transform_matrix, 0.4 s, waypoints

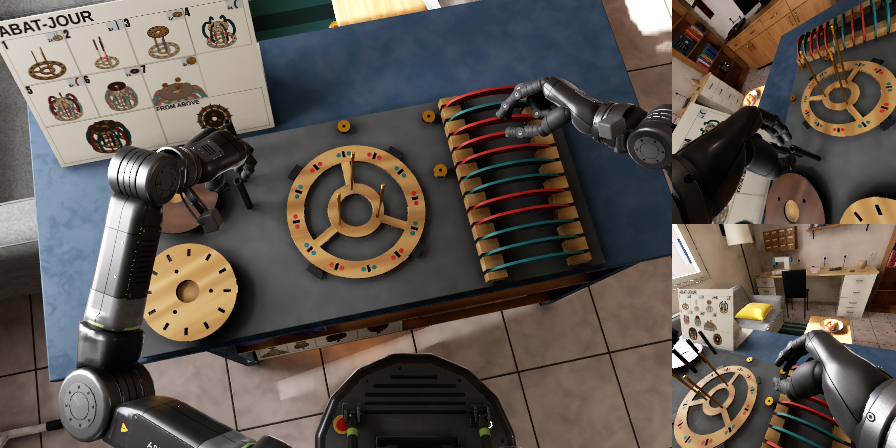R 562 -77 236, -10 69 -71, 96 24 10, 14, tips 15 32 124, 24 61 126, 6 61 125, -10 40 66, -21 39 60. L 489 366 178, 0 0 -100, -73 69 0, 21, tips 15 -28 124, 23 -64 125, 6 -65 125, -10 -41 66, -21 -39 59. Base. Camera 138 190 1165, 27 1 -96, 0 -100 -1
right matrix: -0.242 0.965 -0.101 0.562 0.679 0.243 0.693 -0.077 0.693 0.099 -0.714 0.236; gripper: 0.014; thumb: 0.015 0.032 0.124; index: 0.024 0.061 0.126; middle: 0.006 0.061 0.125; ring: -0.010 0.040 0.066; little: -0.021 0.039 0.060
left matrix: -0.687 -0.727 0.000 0.489 -0.727 0.687 0.000 0.366 0.000 0.000 -1.000 0.178; gripper: 0.021; thumb: 0.015 -0.028 0.124; index: 0.023 -0.064 0.125; middle: 0.006 -0.065 0.125; ring: -0.010 -0.041 0.066; little: -0.021 -0.039 0.059
base: 0.000 0.000 0.000

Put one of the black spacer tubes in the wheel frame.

right matrix: -0.242 0.965 -0.101 0.562 0.678 0.243 0.694 -0.077 0.694 0.099 -0.713 0.236; thumb: 0.015 0.032 0.125; middle: 0.006 0.061 0.126
left matrix: -0.687 -0.727 -0.001 0.489 -0.727 0.687 0.000 0.365 0.001 0.000 -1.000 0.148; index: 0.023 -0.065 0.125; little: -0.021 -0.039 0.060
